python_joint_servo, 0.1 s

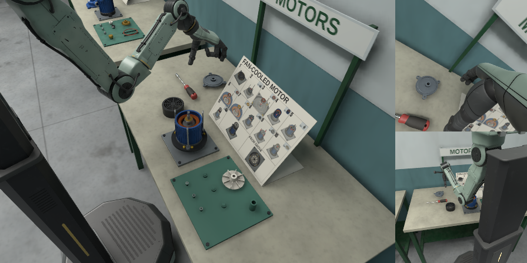R joints -9 17 105 -19 -90 28, 658 35 207, 0 0 -100, 91 -42 0, 115, tips 20 -12 148, 31 123 149, 8 124 150, -13 48 79. Torso joints 780. Base. Camera -59 -704 835, 46 51 -72, 74 -67 0
arm.servo_j([-0.150, 0.297, 1.832, -0.339, -1.571, 0.486])
arm.gripper.move(0.115)
arm.move_thumb(0.020, -0.012, 0.148)
arm.move_index(0.031, 0.123, 0.149)
arm.move_middle(0.008, 0.124, 0.150)
arm.move_ring(-0.013, 0.048, 0.079)
torso.move(0.780)
base.move(0.000, 0.000, 0.000)

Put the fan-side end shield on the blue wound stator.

arm.servo_j([-0.115, 0.322, 1.722, -0.203, -1.420, 0.303])
arm.move_thumb(0.020, -0.013, 0.148)
arm.move_index(0.031, 0.125, 0.150)
arm.move_middle(0.009, 0.126, 0.150)
arm.move_ring(-0.013, 0.049, 0.079)
